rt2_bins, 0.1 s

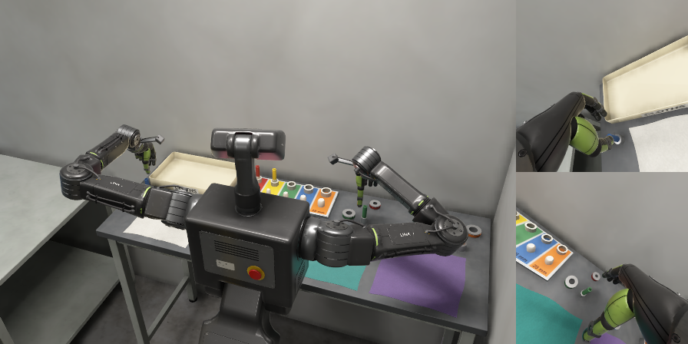R 438 -221 166, 0 0 -100, 100 0 0, 96, tips 15 -12 123, 21 106 124, 4 106 125, -13 107 122, -28 104 102. L 409 573 126, 0 -1 -100, -95 -31 0, 37, tips 15 -21 124, 23 -73 125, 6 -73 126, -9 -40 66, -21 -39 59. Base. Camera -885 -416 1172, 76 32 -57, 36 -93 -5

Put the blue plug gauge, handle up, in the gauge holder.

0 128 128 128 128 128 128 0 128 128 128 128 128 128 128 128 128 128 128 128 128 128 128 125 133 124 129 128 129 155 128 128 128 128 128 128 128 128 128 128 128 128 128 128 128 128 128 128
